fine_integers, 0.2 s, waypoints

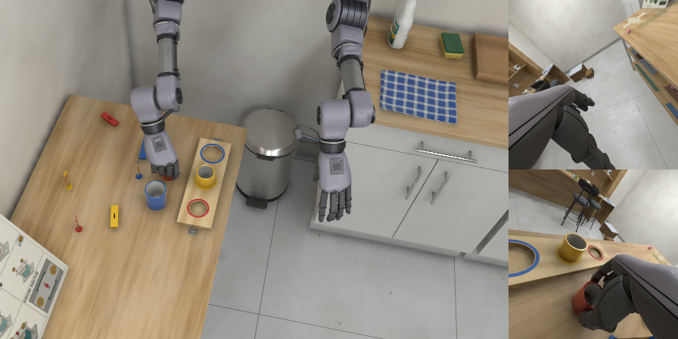R 386 -339 30, 0 0 -100, 95 32 0, 26, tips 15 17 124, 23 73 126, 5 44 74, -11 40 65, -27 38 59. L 621 29 202, 0 0 -100, -100 0 0, 96, tips 15 12 123, 26 -105 124, 5 -106 125, -16 -106 122, -40 -102 103. Base. Camera 1383 -379 1452, -56 16 -81, 15 98 10
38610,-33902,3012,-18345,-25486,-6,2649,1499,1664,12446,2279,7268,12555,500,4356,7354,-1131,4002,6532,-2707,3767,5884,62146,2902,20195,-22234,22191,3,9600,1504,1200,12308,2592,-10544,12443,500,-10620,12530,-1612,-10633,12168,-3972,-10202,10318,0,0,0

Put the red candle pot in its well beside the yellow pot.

38740,-33845,4212,-18344,-25486,-6,1060,1599,3364,12146,2095,5744,12181,500,4356,7054,-1131,4002,6232,-2704,3764,5696,62141,2895,20196,-22234,22192,3,9600,1500,1199,12308,2592,-10544,12443,500,-10620,12530,-1612,-10633,12168,-3972,-10202,10318,-19,-14,-3
